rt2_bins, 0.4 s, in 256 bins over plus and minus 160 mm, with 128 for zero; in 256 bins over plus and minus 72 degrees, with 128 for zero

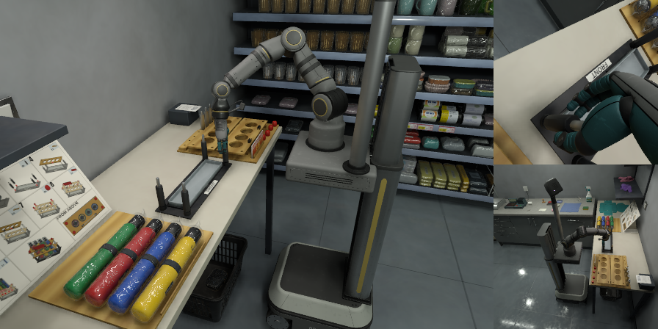R 424 131 939, 5 -34 -94, -14 93 -35, 29, tips 13 18 104, 18 61 105, 4 60 105. Base. Camera -8 1180 1524, 27 -82 -51, -95 -30 -2

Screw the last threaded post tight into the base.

0 128 127 128 128 127 205 180 128 131 128 128 124 128 128 124 128 128 128 128
